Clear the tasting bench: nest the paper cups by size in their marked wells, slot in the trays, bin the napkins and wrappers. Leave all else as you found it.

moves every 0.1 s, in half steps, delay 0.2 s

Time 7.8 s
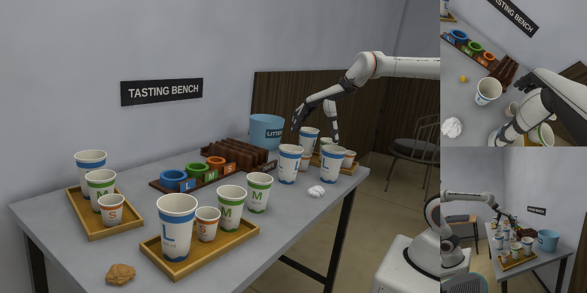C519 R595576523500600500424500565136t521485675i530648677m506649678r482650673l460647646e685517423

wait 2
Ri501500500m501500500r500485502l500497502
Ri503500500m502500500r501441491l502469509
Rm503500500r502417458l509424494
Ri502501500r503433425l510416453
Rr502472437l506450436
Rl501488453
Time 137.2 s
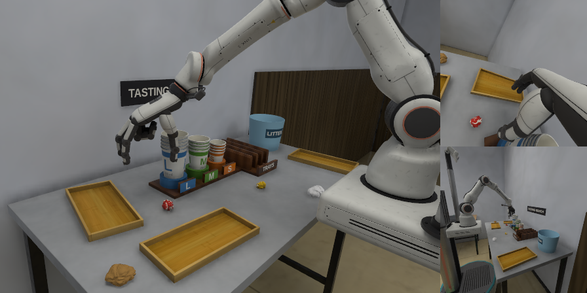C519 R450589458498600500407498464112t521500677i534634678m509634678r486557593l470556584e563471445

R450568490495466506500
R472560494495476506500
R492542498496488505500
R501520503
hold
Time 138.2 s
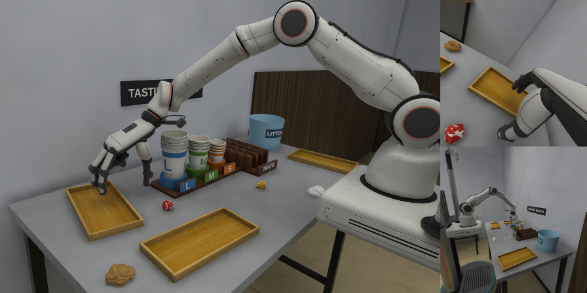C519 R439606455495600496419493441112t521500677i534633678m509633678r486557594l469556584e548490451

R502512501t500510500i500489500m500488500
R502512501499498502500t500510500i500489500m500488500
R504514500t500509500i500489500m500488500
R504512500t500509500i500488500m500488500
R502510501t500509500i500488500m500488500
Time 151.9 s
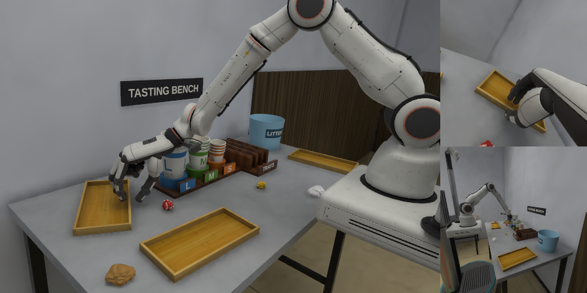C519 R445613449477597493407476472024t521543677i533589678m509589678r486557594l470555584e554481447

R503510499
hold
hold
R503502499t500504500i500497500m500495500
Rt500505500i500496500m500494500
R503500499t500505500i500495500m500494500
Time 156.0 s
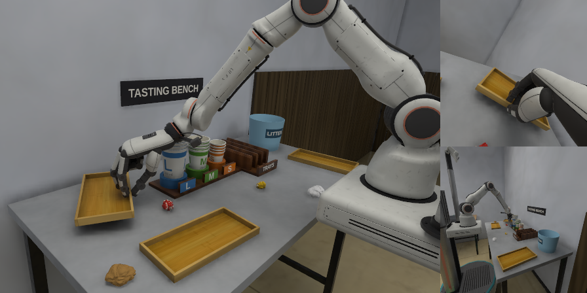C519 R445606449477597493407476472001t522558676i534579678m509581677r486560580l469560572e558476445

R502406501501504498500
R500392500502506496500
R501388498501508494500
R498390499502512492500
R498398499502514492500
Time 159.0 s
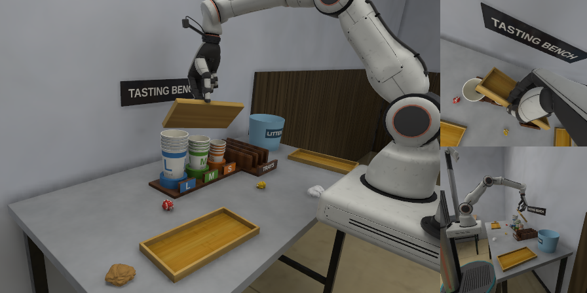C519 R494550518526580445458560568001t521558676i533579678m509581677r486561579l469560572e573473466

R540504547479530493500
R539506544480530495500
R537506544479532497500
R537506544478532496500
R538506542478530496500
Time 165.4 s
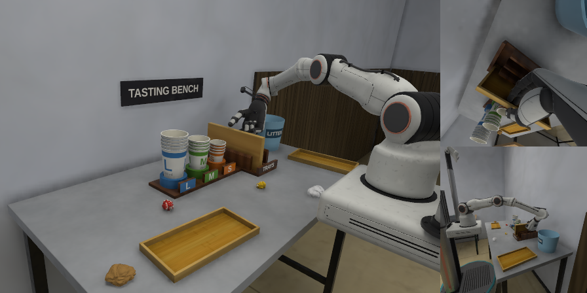C519 R520585559436511424511599505024t521544677i533588678m509590678r486558585l469557577e592518507

R513494510i500501500r500500503
R521486521501502498500r500500503l501501504
R523462522507508494500r500500503l501500503
R520440514511514490500r500500503
R513428501515518487500r500500503
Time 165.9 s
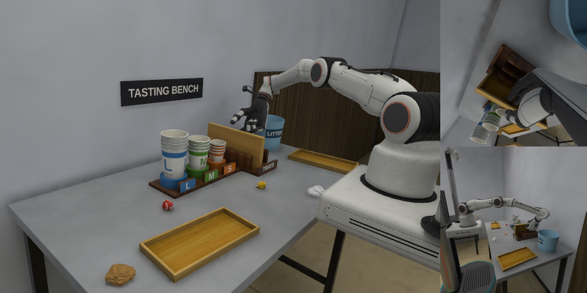C519 R523582563434514426513599507024t521544677i533589678m508589677r486558590l470556584e594517508

R504434486514518484500
R497436472514518484500r500499502
R492450456513518482500
R487468437514520480500
R483486422514520480500
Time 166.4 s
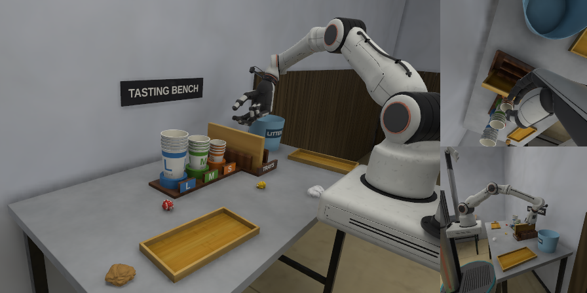C519 R524567559425531441528595515024t521544677i533589678m508589677r486557594l470555585e596486493

R479498411513522477500
R478506406512524475500
R476512400513524473500
R477514403511524472500
R477516403509524471500
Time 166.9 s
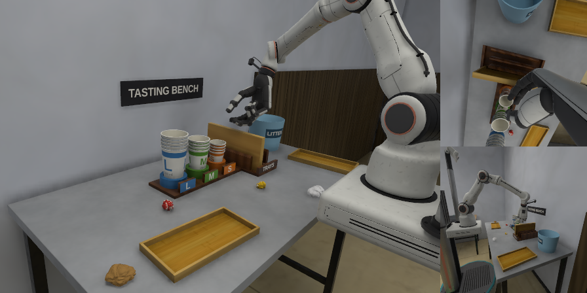C519 R518568537423552464550585517024t521544677i533589678m508589677r486557594l470555585e597462467

R477516403507524470500
R476516405507524470500
R473516406505526471500
R473516406503526470500
R473518406503524470500
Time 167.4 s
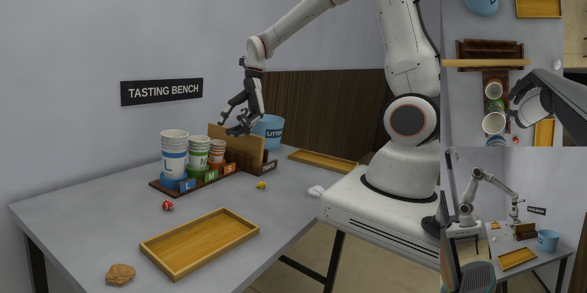C519 R511574512433573487573568509024t521544677i533589678m508589677r486557594l470555585e595455449

R473518406500524471500
R473520406497526472500
R472520408496526471500
R470520407496526471500
R470520409493526472500
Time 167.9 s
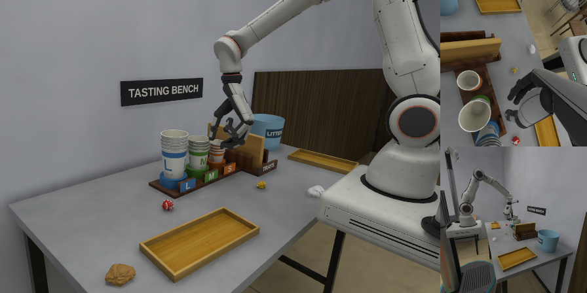C519 R505580488454589502588546490024t521544677i533589678m508589677r486557594l470555585e584457443

R471522410493526472500
R472522412490526473500
R471522410489526475500
R471522411488526474500
R471522411488526474500
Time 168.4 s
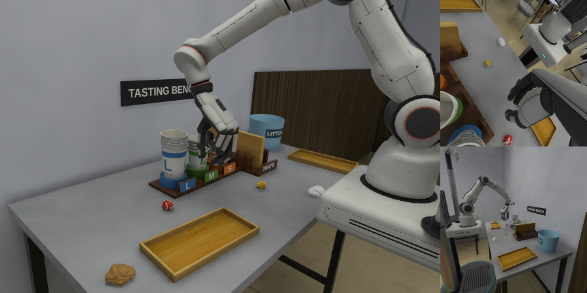C519 R498586464480598507591521466024t521544677i533589678m508589677r486557594l470555585e566467440

R473522415485526475500
R474524413484528477500
R473528415483528479500
R473532419481526480500
R476544429481526480500
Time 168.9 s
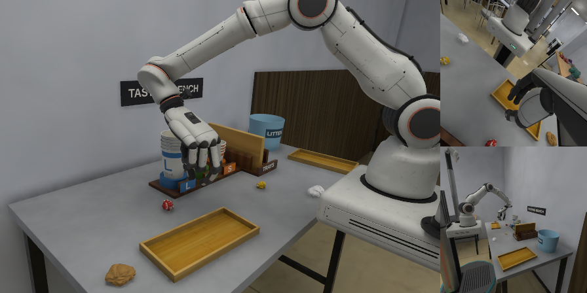C519 R492593439505600498582495443024t521544677i533589678m508589677r486557594l470555585e549484438

R480552442482524483500
R489550466485518491500
R497542488490510498500
R502522501495506502500
hold
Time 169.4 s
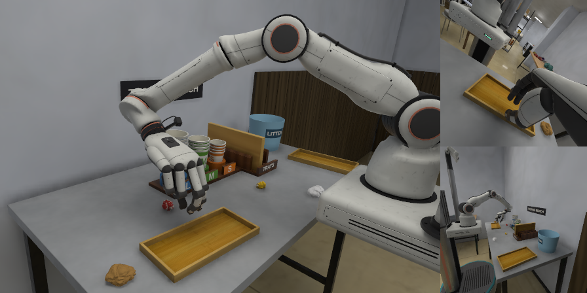C519 R488605426518597484568476431024t521544677i533589678m508589677r486557594l470555585e539501439

hold
hold
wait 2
R501498503
R503498503
hold
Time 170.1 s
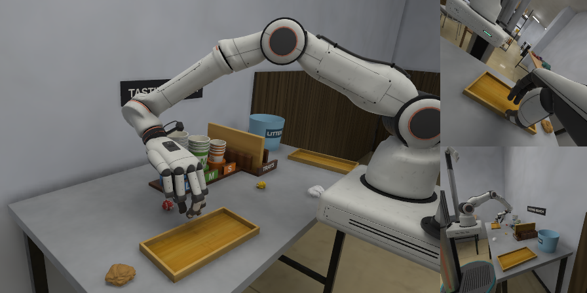C519 R488606426517597483568476430024t521544677i533589678m508589677r486557594l470555585e539501440

hold
R502498501
hold
R502508501
R499526502500498500500
R497538503
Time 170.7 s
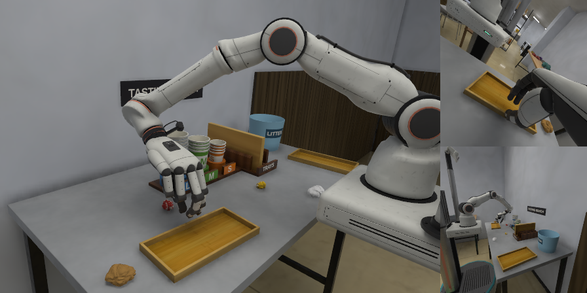C519 R488607426517597483568476430024t521544677i533589678m508589677r486557594l470555585e539501440

R499540502
R502530501
R502522501
R502512501
hold
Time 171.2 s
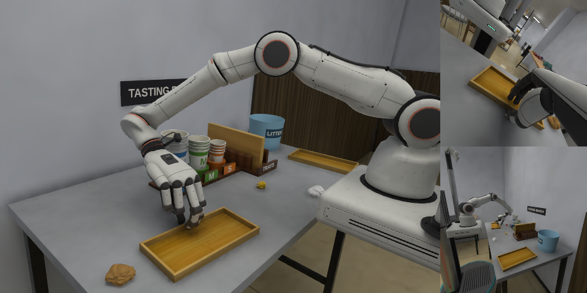C519 R487616427518597483568475431024t521544677i533589678m508589677r486557594l470555585e536508440

R504504500
Rt501498500
hold
Rt500503500i500496500m500496500
Rt500502501
Rt500502501i500496500m500496500
Rt500503500i500496500m500496500
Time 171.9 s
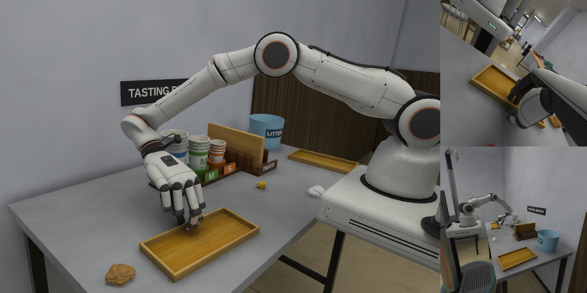C519 R487616427517597483568477431019t521546676i533587678m508587678r486557594l470555585e537508441

Rt500504500i500496500m500496500
Rt500505500i500495500m500501500
Rt500504500i500495500
Rt500504500i500500499
Rt500504500i500501499
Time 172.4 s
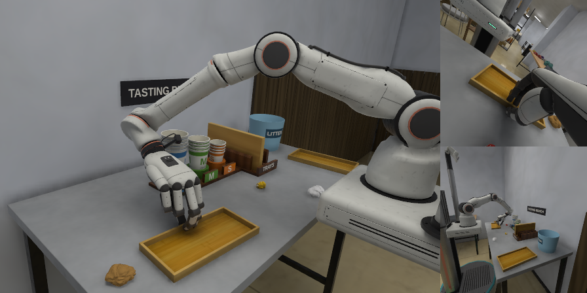C519 R487616427517597483568476431009t521552677i534582678m509584678r486557594l470555585e537508440

Rt500499500i500499500
Rt501511496i499492499m500494498r500501498l500500498
Rt503524491i497486496m500488495r500500496l501500496
Rt504533486i496482493m499485493r500500496
Rr500500496l501501496
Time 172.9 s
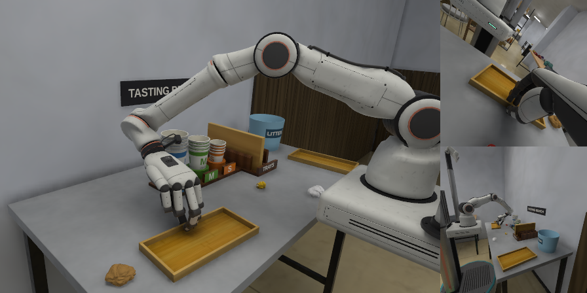C519 R487617427517597483568476431002t521556676i534580678m509581676r486557592l470555583e536509441

Rt504531486i497481492m499487494r500500496l501501496
Rr500500496
R503496499r500501496l500501497
R502492501r499501496l500501497
R502488501
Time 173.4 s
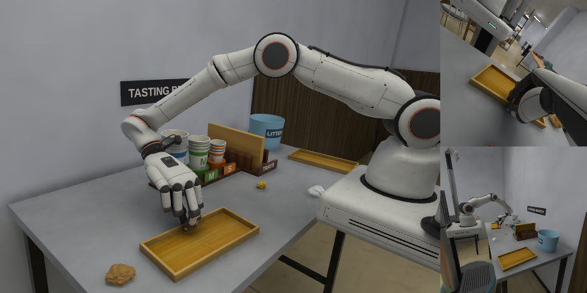C519 R487617427517597483568476431001t521558675i535579678m508580676r486557586l471556578e536508441

R502482501r499501497l500501497
R503470499500496500500
R503452499498490499500
R503434503500484500500m499486493r500502498l500501499
R504416511502478501500
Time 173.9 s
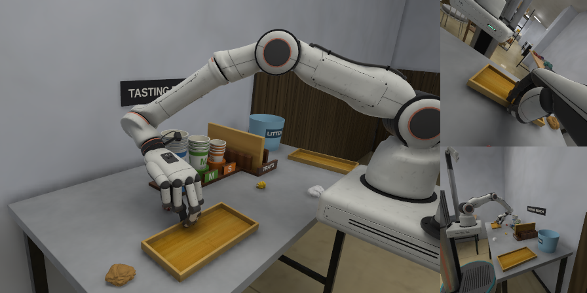C519 R487612427517597483570476432001t521558675i535579678m509581677r486558581l469558573e538505440

R511408523503474499500
R518406542504472500500r500502499
R524414562505472503500
R531428576505472503500
R537440588505470504500
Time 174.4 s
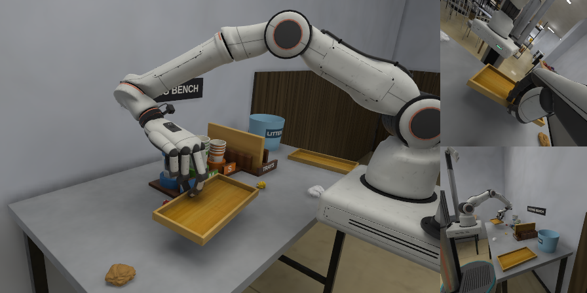C519 R490587436516598490585481451001t521558675i535579678m508581677r486561579l469559572e543492438

R538448590506470505500
R540450594509470509500
R540452594508470510500
R540452594508470512500
R539452595509470513500
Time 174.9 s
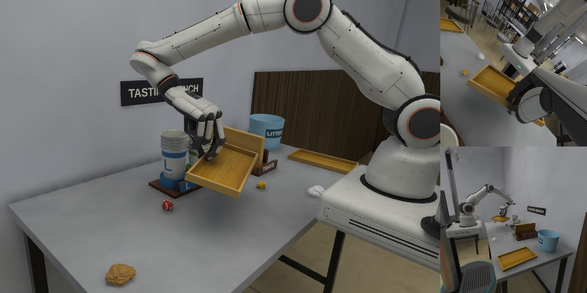C519 R498575458508600498596491473001t521558675i535579678m508581677r486561579l469559572e555478441

R541452596508472517500
R541452596507472519500
R541454596506472520500
R540454594505472522500t505530487i495481492m499485492
R540454594502472523500
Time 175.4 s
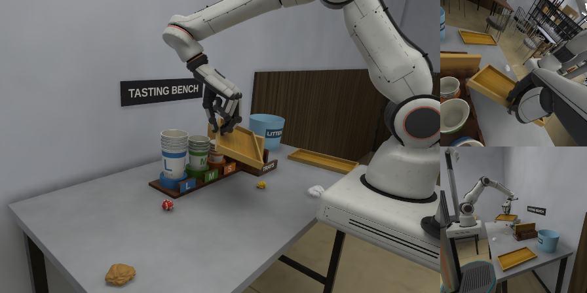C519 R507563484491600503600509500001t521558675i535579678m508581677r486561579l469559572e574463443

R540454594502472525500
R539456591501474527500
R538458588499476526500
R538460588498476528500
R536462585496476527500
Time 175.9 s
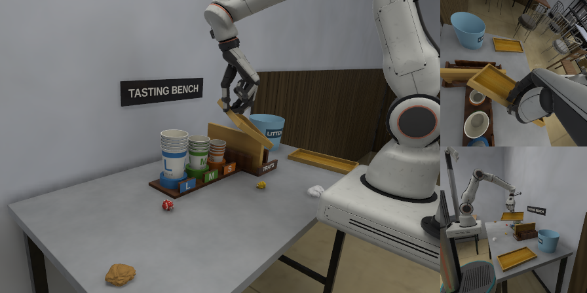C519 R515551509466594496591534524001t521558675i534579678m508581677r486561579l469559572e593454443

R536462585495476529500
R535462582493478530500
R535464582493480530500
R533466581491480529500
R532470579491480529500
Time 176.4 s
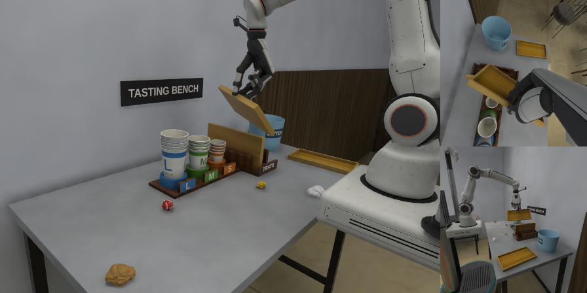C519 R523541530445581480571558539001t521558675i534579678m508581677r486561579l469559572e601453448

R532474579489480528500
R530484578487480529500
R528502577485480528500
R525524569482482529500
R520548556482482529500
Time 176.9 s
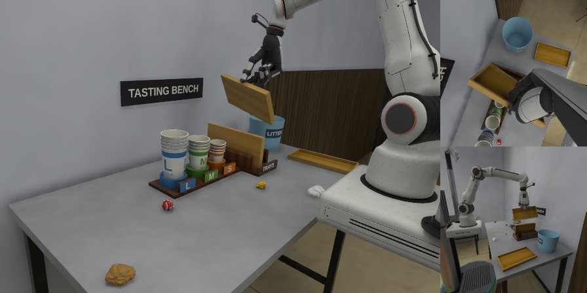C519 R530535552433559456543580542001t521558675i534579678m508581676r486561579l469559572e601461468

R514566537480482528500
R508574521480484528500
R503574508479484526500
R501568503481486522500
R500562500482488520500
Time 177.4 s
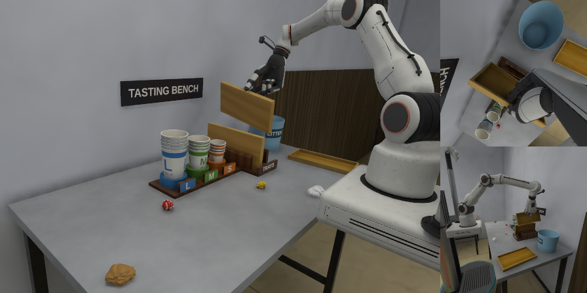C519 R533549561431534436517593531001t521558675i534579678m508580676r486561579l469559572e602481491

R500548500483490517500
R500530500489494510500
R499512497t505530487i495480491m500486493
hold
hold
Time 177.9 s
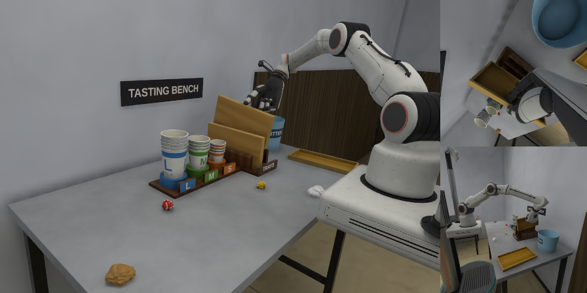C519 R533561561434515426501598518001t521557675i534579678m508580676r486561579l469559572e601495501

hold
hold
hold
R498498495
hold
hold
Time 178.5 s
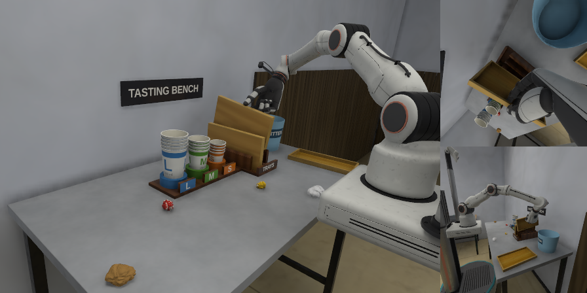C519 R533561561434515426502598519001t521557676i533578678m509580676r486561579l469559572e601495501

hold
R502506496499498502500
R502512496
R501510498
hold
hold
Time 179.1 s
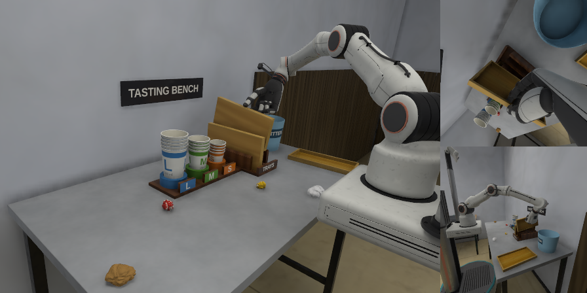C519 R533563561435514426501598518001t521557676i533578678m509580676r486561579l469559572e601496502

R500502496494502499500
R501510494490502498500
R500522496
R499528497
R500534496
